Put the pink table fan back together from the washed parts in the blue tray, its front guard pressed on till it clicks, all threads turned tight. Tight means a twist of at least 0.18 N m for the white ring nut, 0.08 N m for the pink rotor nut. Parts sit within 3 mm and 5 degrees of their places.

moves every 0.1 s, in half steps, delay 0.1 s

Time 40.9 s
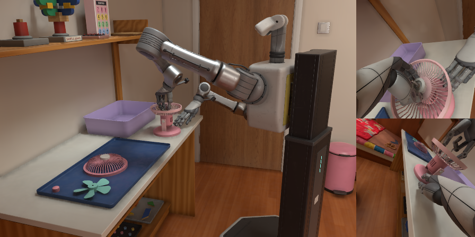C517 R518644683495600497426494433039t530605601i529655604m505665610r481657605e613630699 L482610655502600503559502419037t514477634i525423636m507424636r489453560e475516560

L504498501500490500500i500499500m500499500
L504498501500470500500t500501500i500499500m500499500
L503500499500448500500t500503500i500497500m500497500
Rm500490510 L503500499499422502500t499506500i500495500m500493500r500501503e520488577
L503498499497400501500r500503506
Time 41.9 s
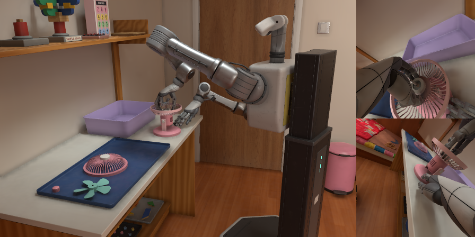C517 R518644683495600497426495433040t530605601i529655604m505666609r481657605e613630699 L483610656499600503595500531050t513483634i525416636m507416636r489457570e485518593

Rm500489511 L500498500497386501500r500500501
L500500500498386499500
L500500500498386499500e506548538
L500500500500386500500e507536529
L500498500500386500500
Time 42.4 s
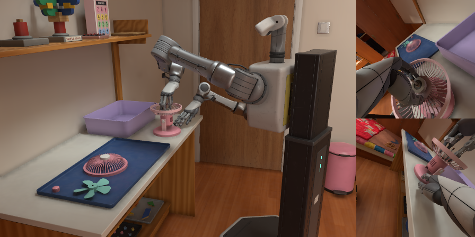C517 R518644683495600497426495433039t530605601i529655604m505666610r481657605e613630699 L483609656498600499522501597050t513482634i525416636m507416636r489457571e487528605

Rm500489511 L498500499501386498500e481542492
L495500497501386498500
L496500495501386498500
Rm500489512 L498500496501386498500
L498500496503386499500
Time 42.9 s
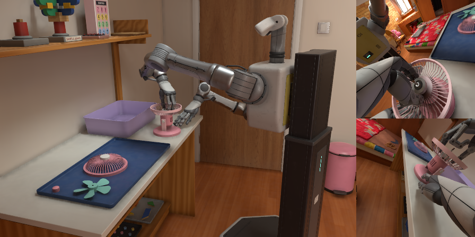C517 R518644683495600497426495433039t530605601i529655604m505666610r481657605e613630699 L483609656499600498428500570050t513482634i525416636m507416636r489457571e479537597

L498498496503386499500
Rm500490511 L498498496503386499500
Rm500490510 L498498496504384498500
L501498496504384498500
Rm500489511 L501496496503388499500
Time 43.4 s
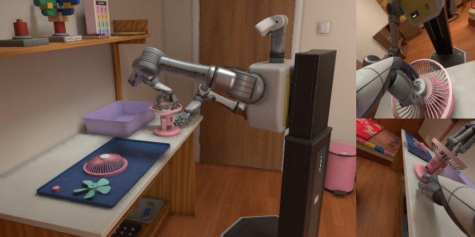C517 R518644683495600497426494433039t530605601i529655604m505666610r481657605e613630699 L482610656500600499403499475050t513482634i525416636m507416636r489457571e470535571

Rm500490510 L501496496503406499500
Rm500490510 L501496498503430499500
L501500498503460499500
Rm500489510
hold
